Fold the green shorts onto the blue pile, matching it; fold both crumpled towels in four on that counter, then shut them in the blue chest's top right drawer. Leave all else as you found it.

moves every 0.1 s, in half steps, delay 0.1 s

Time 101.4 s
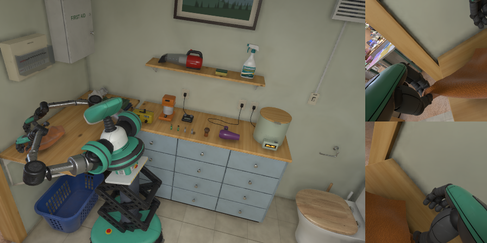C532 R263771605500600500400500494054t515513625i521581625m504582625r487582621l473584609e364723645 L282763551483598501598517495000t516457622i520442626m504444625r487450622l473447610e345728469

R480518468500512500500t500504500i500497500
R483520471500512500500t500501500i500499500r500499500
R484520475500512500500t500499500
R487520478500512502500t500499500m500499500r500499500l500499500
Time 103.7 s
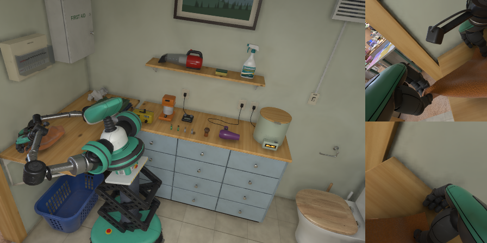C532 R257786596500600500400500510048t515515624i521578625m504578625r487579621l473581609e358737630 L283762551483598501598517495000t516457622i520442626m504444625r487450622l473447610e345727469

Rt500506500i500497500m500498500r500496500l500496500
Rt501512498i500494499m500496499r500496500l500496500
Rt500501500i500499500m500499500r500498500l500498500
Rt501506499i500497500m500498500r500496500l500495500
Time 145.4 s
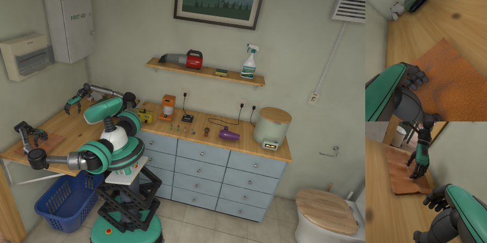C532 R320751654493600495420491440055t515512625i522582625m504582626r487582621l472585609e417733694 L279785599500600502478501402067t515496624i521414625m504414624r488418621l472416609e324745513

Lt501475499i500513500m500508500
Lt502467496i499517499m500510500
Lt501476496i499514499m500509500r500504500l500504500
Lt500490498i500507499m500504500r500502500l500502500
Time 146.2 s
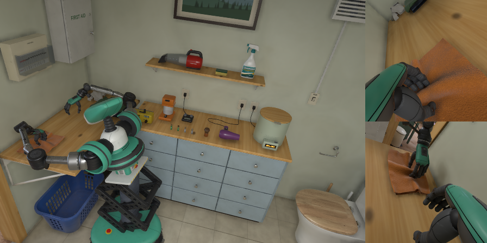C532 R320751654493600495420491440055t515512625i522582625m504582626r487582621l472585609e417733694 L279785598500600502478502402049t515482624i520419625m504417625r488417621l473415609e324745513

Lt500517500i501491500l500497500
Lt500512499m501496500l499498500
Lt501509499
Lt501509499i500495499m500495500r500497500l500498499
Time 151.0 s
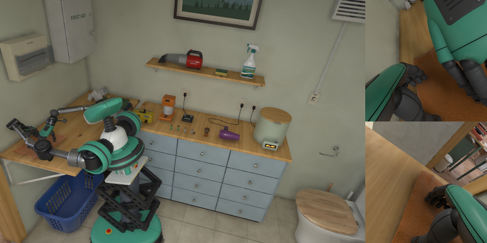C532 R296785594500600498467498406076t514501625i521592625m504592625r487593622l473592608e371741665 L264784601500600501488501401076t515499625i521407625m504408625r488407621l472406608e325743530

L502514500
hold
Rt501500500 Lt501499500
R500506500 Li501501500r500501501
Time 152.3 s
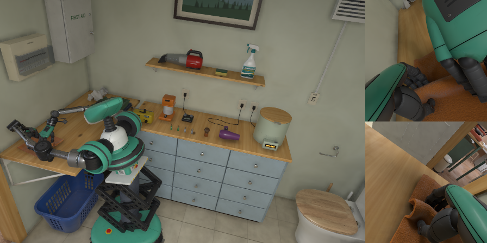C532 R296785594500600498467498406026t516533621i521571624m504576624r487579622l473578611e371741665 L264785601500600502488502401027t516467622i520428625m504424624r488422622l472420610e325744530

Rt499484503i500509501m500506501r500505500l499506499 Lt499516503i500492501m500494501r500495500l500495500
Rt499478503i500514501m500510501r500510500l501507499 Lt499521503i501487501m500490501r500490500l501493500
Rt499480502i500513501m500510501l500509499 Lt499520501i501487500m500490500
Rt499483500i500510500m500507500 Lt500516500i501490500m499493501l500496499
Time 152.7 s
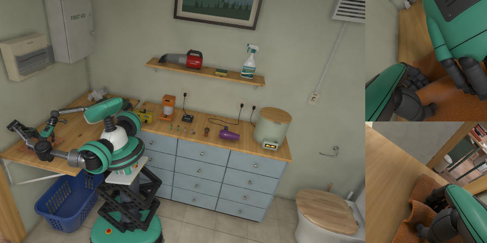C532 R296785594499600498467498406048t515517624i521580625m504582625r487583622l473583609e371741665 L264785601500600502488502401049t515483625i521420626m504418625r488417622l473416610e325744530

Rt500488500i500506500m500504501 Lt500512499i500494499m499496500
Rt500491500i501504500 Lt500509499i500496500
Rt501500500i500498500m500499500r500498500l500497500 Lt501500500i500502500m500502500r500502500l500501500
Rt501507500r500496500l500495500 Lt501492500i500504500m500501500r500505500l500504500
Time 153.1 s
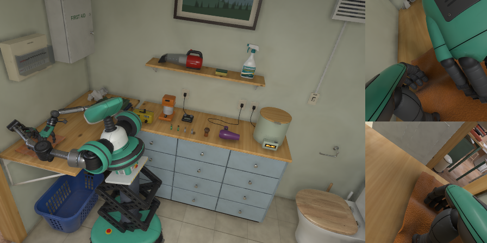C532 R296785594499600498467498406067t515505624i521587625m504586626r487585622l472587609e371741665 L264785601500600502488502401067t515495624i521413625m504414625r487415622l473413609e325744530

Rt501519499i500491500m500496499 Lt501480500i500510500m500504500
Rt502529496i500487499m500493499 Lt502471496i500514499m500507499
Rt502530494i500484498m500491499r500497500l500498500 Lt502470495i500516499m500509499r500504500l500503500
Rt501521495i500486498m500490499r500493500l500494500 Li500513498m500510499r500507500l500507500
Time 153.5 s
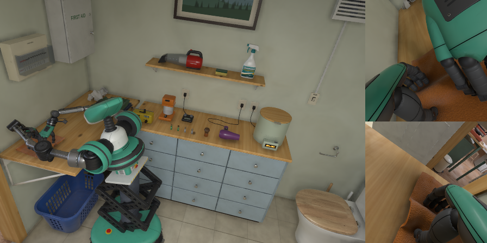C532 R296785594500600498467498406037t516526622i521576625m504581624r487581622l472582609e371741665 L264785601500600502488502401036t516473622i521424625m504420624r487420622l473418609e325744530

Rt500508499i500492499m500492500r500492500l500492500 Lt500493499i500508499m500507500r500508500l500508500
Rt500497502i500498500m500497500r500495500l500496500 Lt499504501i500502500m500503500r500504500l500504500
Rt499485504i500505501m500502501r500501500l500501500 Lt499514503i500495501m500498501r500499500l500499500
Rt499479504i500508501m500504501r500504500l500504500 Lt499520503i500492501m500496501r500496500l500496500
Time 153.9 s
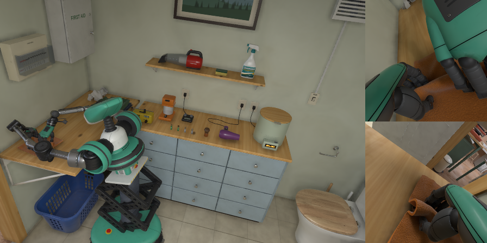C532 R296785594499600498467498406019t516537621i521568624m504573624r487573622l472575609e371741665 L264785601500600502488502401020t516464621i521432624m504427624r487427622l473425609e325744530

Rt499481503i500509502m500505502 Lt499519503i500491501m500496501r500496500l500496500
Rt499484501i500507501 Lt499515502i500493501m500496501
Rt499488501i500505501m500503501 Lt499511501i500494501m500497501
Lt500508501
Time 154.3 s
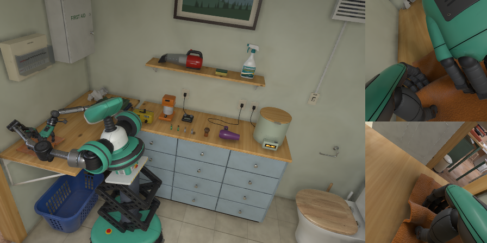C532 R296785594499600498467498406045t515517624i521577625m504577625r487577622l472579609e371741665 L264785601500600502488502401045t515483624i521423625m504423625r487422622l473421609e325744530

Rt500500501i500499500m500499500r500498500l500498500 Lt500500501i500501500m500502500r500502500l500502500
Rt501511499i500495499m500497499r500494500l500495500 Lt501493500i500503500m500501500r500505500l500505500
Rt502522496i500490498m500494498 Lt501481497i500509499m500504499
Rt503531492i500486497m500492498 Lt502471493i500513497m500506498
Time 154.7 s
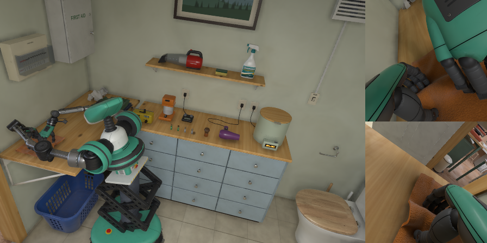C532 R296785594500600498467498406036t515522624i521573625m504575624r487573622l472575609e371741665 L264785601500600502488501401041t515480624i521425625m504424625r487426622l473425609e325744530

Rt502525493i500487498m500492499r500497500l500496500 Lt503472492i500515497m500508498r500504500l500503500
Rt501513497i500491499m500493500r500495500l500495500 Lt502483495i500511498m500508499r500505500l500505500
Rt500504500r500494500l501494500 Lt500494499r500506500l500506500
Rt500501501m500496500r500495500l501494500 Lt500498500m500504500r500506500l500506500
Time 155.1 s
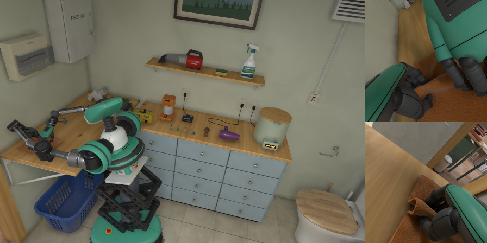C532 R296785594499600498467498406011t517541620i521565624m504568624r487568622l472570609e371741665 L264785601500600502488502401011t517459620i521435624m504432623r487431622l473429609e325744530

Rt499499501i500495499m500496500r500495500l500495500 Lt499499500i500505499m500503500r500505500l500505500
Rt499499501i500496500l500496500 Lm500503500r500504500
Rt500502500i500495499r500497500 Lt500496499i500506499m500503500
Rt501510497i499490498m501494499r500498500l500498500 Lt501487495i499511497m500506499l500501500
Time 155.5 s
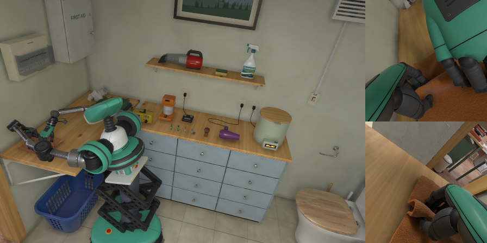C532 R296785594499600498467498406011t516538621i521564625m504565624r487562622l473564609e371741665 L264785601500600502488502401010t517460621i521436624m504434624r487436622l473435609e325744530

Rt501514495i499488497m501493499r500498500l500498500 Lt501486495i499511497m500506499r500502500l500502500
Rt501516493i499487496m500493498r500498500 Lt501485494i499512497m500506499r500502500
Rt501517493i500486496m500493498r500497500l500498500 Lm500506499r500503500l500502500
Rm500493498l500498500 Lt501484493i500513496m500507498l500502500
Rt501517493r500497500l500498500 Li500513496m501507498r500503500l500502500
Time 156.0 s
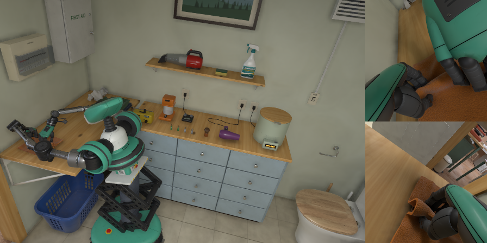C532 R296785594499600498467498406007t517541621i521562625m504562625r487559622l472560609e371741665 L264785601500600502488502401007t517459621i521438625m504437625r487439622l473438609e325744530

Rt501518492i500485495m500492497l500498500 Lm501507498l500502500
Rr500497499l500498500 Lt501483493i499513496
Ri499485495 Li499514496m500507498r500502499l500501500
Rm501492497 Lm500508497l500501500
Rt501519492 Lt501482492i500515495r500503499l500502500
Rr501498500l500499500 Lm500508497
Ri500484495 Lt501481492
hold
Rm500492497r500498499
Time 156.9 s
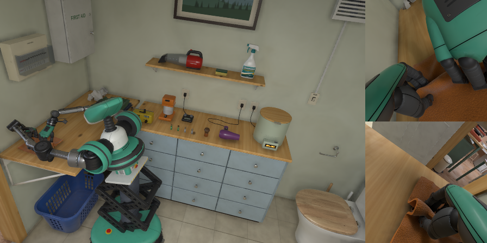C532 R296785594499600498467498406005t517541622i522562626m504560625r487557622l472557609e371741665 L264785601500600502488502401006t517459622i522439625m504438625r487442621l472441609e325744530

Rm500491497l500499500
Rt501520491 Lm501509497
Rr500498500
Ri499484494 Lr501502500l500501500
R502500502 L500500498t501481491i499515495
R502494502r500498499 L500494498
R502486500 L500486498
R502480500 L502478500t501480491
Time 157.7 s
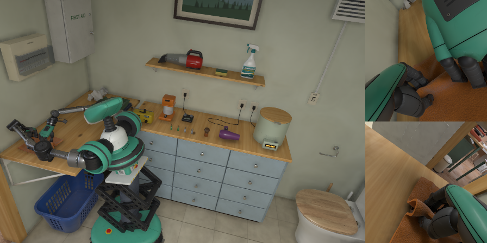C532 R296784594500600498467498405005t517541622i522562626m504560625r487556622l472557609e371741665 L264784601500600501488501401006t517459622i522439625m504438625r488443622l472442609e325743530

R504474499 L504472499i499516494
R506470501 L504470501m500509497r500502500
R509464502i498483494r500498500e505478505 L507466503l500501500
R512458506m501492497e508474508 L512458506e502478491
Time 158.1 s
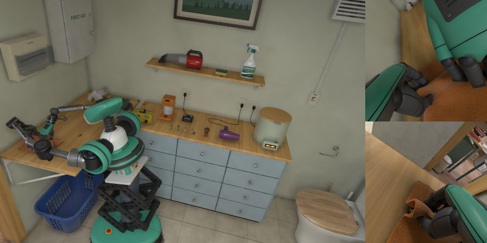C532 R297778595500600498467498405005t517540622i522561626m504560625r487556622l472557609e371738666 L265778601500600501488501401005t517459622i522439625m504438625r488444622l472442609e325740529

R518450508t501521491l500499500 L518450508e502474489
R525444511 L525446511e502476489
R529446512m500492497 L529448512e501478487
R529450510m500491497r500498499 L527452510t501479490
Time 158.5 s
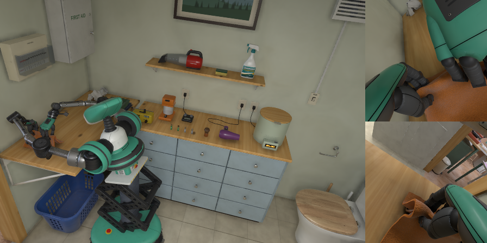C532 R302766597499600498467498406005t517541622i521561626m504560625r487556622l472556609e375732669 L270766604500600501488501401005t517459622i522439625m504439626r488444622l472443609e325735527

R529458510t501522490 L527458510
R527462510i499482493m501491496l500499500 L527462510
R528466508502500500500r501498499 L529466510
R530468507 L530468507498500500500
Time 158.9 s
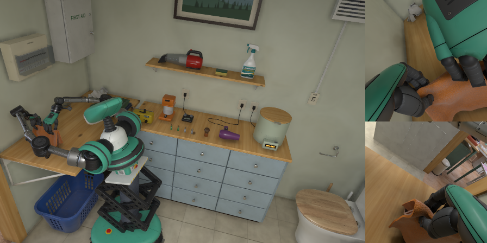C532 R308757599500600499467499406005t517541622i520561626m504559626r487555622l472555609e378729672 L276757606500600501488501401005t517459622i522439625m504439626r488444622l472443609e326732525

R532472507502500498500 L530472507
R530476507 L528476508
R519484504 L518486506
L506494501
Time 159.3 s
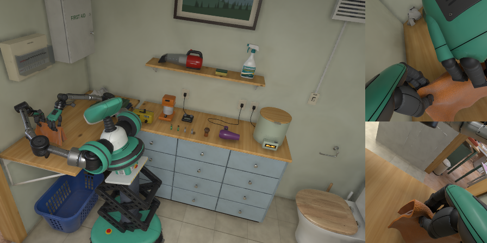C532 R313753600500600500467500406005t517540622i520561626m504559626r488555622l472555609e381727675 L281752607499600500488500401005t517459622i522439625m504439626r488444622l472443609e326730523

hold
hold
L500500500
hold
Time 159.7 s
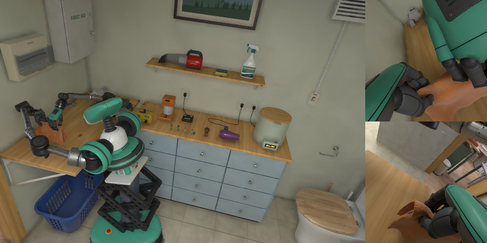C532 R314752600501600500467500406005t517540622i520561626m504559626r488555622l472555609e381727675 L281752607500600501488500401005t517459622i522439625m504439626r488444622l472443609e326730523

R502500500
hold
hold
B494500500
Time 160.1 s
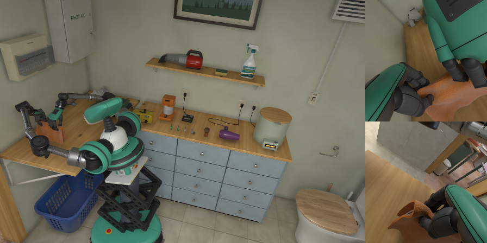C532 R314752600501600500467500406005t517540622i520561626m504559626r488555622l472555609e381727675 L281752607500600501488500401005t517459622i522439625m504439626r488444622l472443609e326730523

B482499500
L506496499498500500500 B468497500
B456496500
L512492499500500502500 B447496500
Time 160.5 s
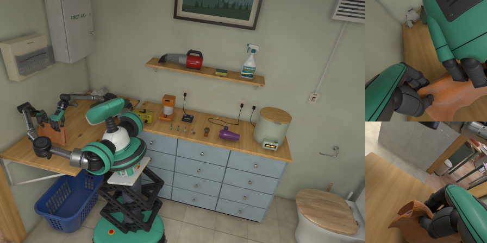C532 R323753598501600500467500406005t517540622i520561626m504559626r488555622l472555609e394727672 L290753605501600500488500401005t517459622i522439625m504439626r488444622l472443609e338729521

L506496499 B443495501
B444495501
B448496500
B455497500
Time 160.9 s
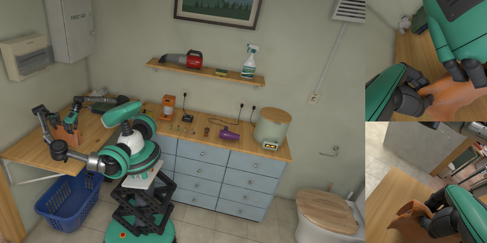C532 R348752592500600500467500405005t517540622i520561626m504559626r488555622l472555609e417727666 L315752600500600500488500401005t517459622i522439625m504439626r488444622l472443609e362730515

B466497500
B481498500
hold
hold
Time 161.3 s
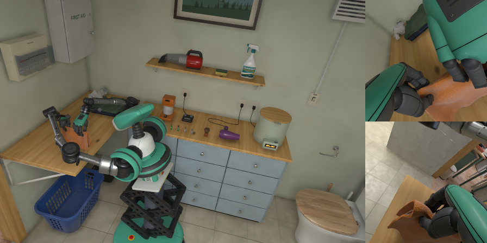C532 R360752590500600500467500405005t517540622i520561626m504559626r488555622l472555609e427727664 L328751597499600500488500401005t517459622i522439625m504439626r488444622l472443609e371730513

hold
hold
hold
hold
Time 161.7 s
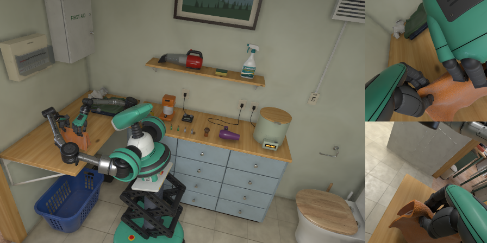C532 R359752590500600500467500405005t517540622i520561626m504559626r488555622l472555609e427727664 L327752597500600500488500401005t517459622i522439625m504439626r488444622l472443609e371730513

hold
hold
hold
hold
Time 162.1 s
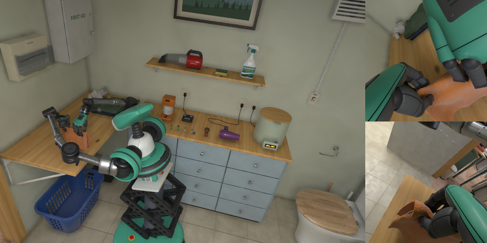C532 R359753590501600500467500405005t517540622i520561626m504559626r488555622l472555609e426728664 L326753597500600500488500401005t517459622i522439625m504439626r488444622l472443609e371730513

R502498500 L502498500
hold
hold
hold
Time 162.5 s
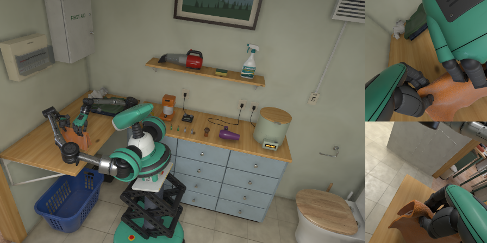C532 R359753590501600500467500405005t517540622i520561626m504559626r488555622l472555609e426728664 L327753597500600500488500401005t517459622i522439625m504439626r488444622l472443609e371730513

hold
hold
R495500468496500501500 L493500469496500501500
R486500438494500501500 L484500438494500501500
R483500424494500501500 L481500424494500501500
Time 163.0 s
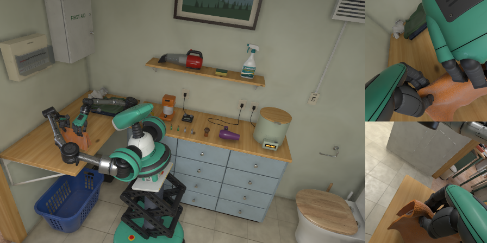C532 R357753584500600497467498405005t517541622i520561626m504559626r488555622l472555609e423728661 L325753591499600498488498401005t517459622i522439625m504439626r488444622l472443609e371730509

R483498428492500502500e472496465 L482500428492500502500
R486498438493500504500e476496468 L484500438492500502500
R489500445493500504500e479500472 L486500446492500502500
R490502449492500502500e484502477 L488500449492500502500m501509496
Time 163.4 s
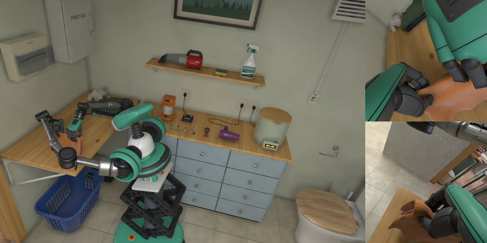C532 R354753571499600493468493406005t517541622i520561626m504559626r488555622l472555609e417727654 L322753578498600493488493401005t517459622i522439625m504439625r488444622l472443609e371730501

R491502453492500502500 L489502453492500502500
R491502461491500504500 L489502460490500502500
R493502469491500504500 L491502469490500502500
R497502478493500504500 L495502479492500502500
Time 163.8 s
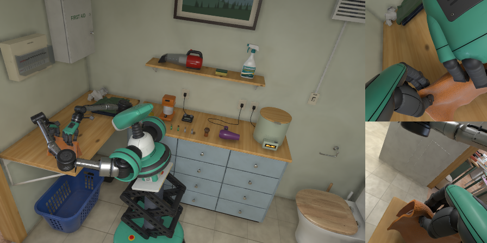C532 R352754560497599486468486406004t517541622i520562626m504559626r488555622l472555609e414729650 L319754567497599486488486402005t517459622i522440625m504439625r488444622l472443609e372730498

R499502486492500502500 L497504486492500502500
R500506492492500502500 L498506492492500502500
R501512496492500502500 L499512496492500502500t501478490
R502516498492500502500 L500518500492500502500e500494502
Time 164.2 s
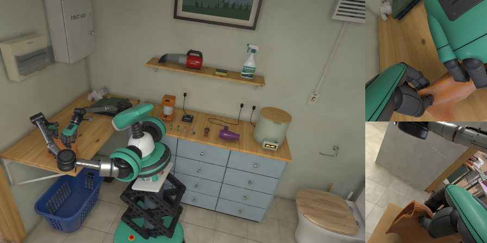C532 R351755558496598482469482407004t517541622i520562626m504559626r487555622l472555609e414732650 L319755565496598482489481402005t517459622i522440625m504439625r488444622l472443609e372730497

R502520500492500502500 L500520500492500502500
R502520500492500502500 L500518500492500502500r500502499
R502518502493500504500 L500518500492500502500
R501514506493502504500 L501514506495500503500l500501500
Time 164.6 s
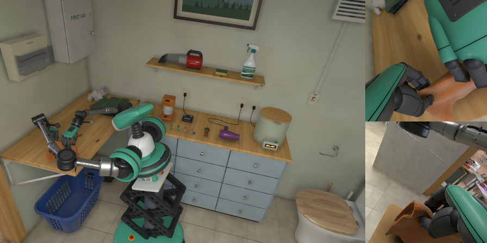C532 R351760558495597476469475408004t517541622i520562626m504559626r487555622l472555609e415736652 L319760565495597475489475404005t517460623i522440625m504440625r488445622l472443609e372729498

R503508512492500502500 L503510512495500503500r500501500
R506506519494500501500 L504506519494500501500
R508506527494500501500e518508525 L506504525494498501500
R509506531494500501500 L507504531494498501500
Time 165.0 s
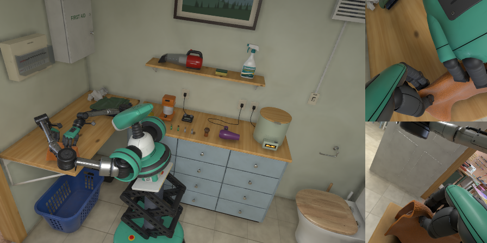C532 R352761562493596471469470410004t517541622i520562626m504559626r487555622l472555609e418739657 L319761569493595471490470405005t517460623i522440625m504440625r487445622l472444609e371729502

R510506533494500501500 L508504533494500501500
R510506533494500501500 L508508533494500501500m500508497
R507506531494500499500 L507508531494500501500
R506508527 L506508527i498515495
